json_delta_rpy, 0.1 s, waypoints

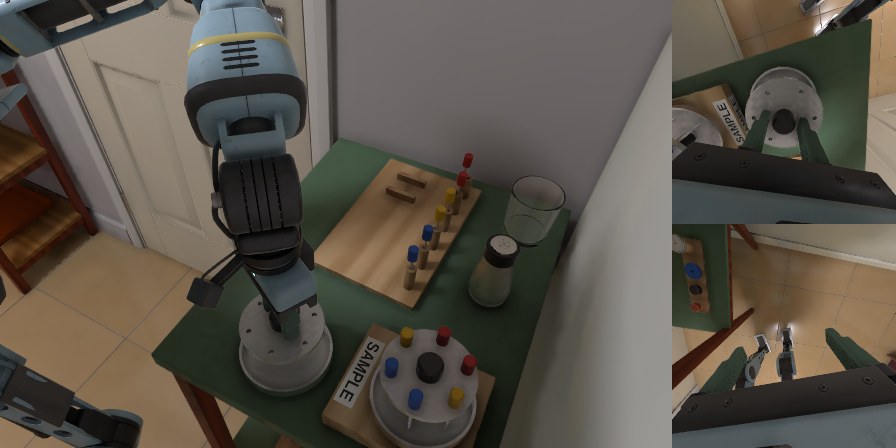R 359 -165 765, 0 0 -100, 0 -100 0, 110. L 454 118 942, -1 0 -100, -63 78 1, 39. Base. Camera 564 -221 1474, -8 68 -73, 99 10 -1

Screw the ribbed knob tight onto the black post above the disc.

{"right": {"position": {"x": 0.1, "y": -0.2, "z": 0.1}}, "left": {"position": {"x": -0.3, "y": -0.5, "z": 0.7}, "rotation": {"roll": 0.0, "pitch": 0.0, "yaw": 16.0}, "grip": 0.00}, "base": {"forward": 0.0, "left": -0.1, "turn_left": 0.0}}
